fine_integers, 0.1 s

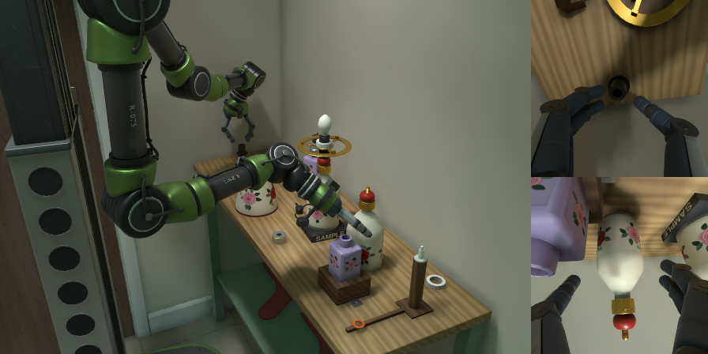R 532 -129 145, 66 18 -73, -26 97 0, 108, tips 0 -63 146, 12 62 147, -12 62 147. L 415 606 92, 7 -1 -100, -99 11 -7, 39, tips 0 28 146, 12 -27 147, -12 -27 147. Base. Camera 90 -1108 792, 21 87 -44, 97 -25 -3
53213,-12931,14458,-3134,23727,1231,10765,0,-6302,14561,1152,6159,14656,-1151,6185,14674,41473,60630,9225,-20597,23093,-857,3850,0,2827,14555,1152,-2728,14660,-1151,-2738,14660,0,0,0

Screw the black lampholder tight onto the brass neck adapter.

55873,-12166,11577,-3147,23784,1193,10796,0,-6296,14567,1151,6153,14647,-1151,6202,14667,41732,60625,6175,-20596,23092,-861,3857,0,2820,14559,1152,-2707,14652,-1151,-2749,14654,-4,2,2
